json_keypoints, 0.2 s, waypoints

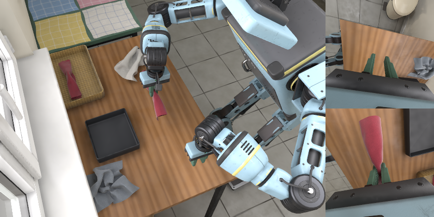R 498 -128 117, 8 1 -100, 100 -1 8, 9. L 468 227 134, 8 0 -100, 100 -1 8, 26. Base. Camera 766 611 1148, -22 -52 -83, -92 38 0
{"right": {"points": [487.7, -128.8, 236.6, 483.1, -127.7, 115.8, 512.3, -127.9, 118.2]}, "left": {"points": [457.8, 227.6, 253.6, 490.8, 227.0, 135.9, 444.5, 227.3, 132.1]}, "base": [0.0, 0.0, 0.000]}

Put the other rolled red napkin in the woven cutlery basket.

{"right": {"points": [487.7, -128.2, 236.8, 483.9, -127.2, 116.0, 511.4, -127.4, 118.3]}, "left": {"points": [457.7, 228.2, 253.4, 490.8, 227.6, 135.7, 444.4, 227.9, 131.9]}, "base": [0.9, -8.7, 0.000]}
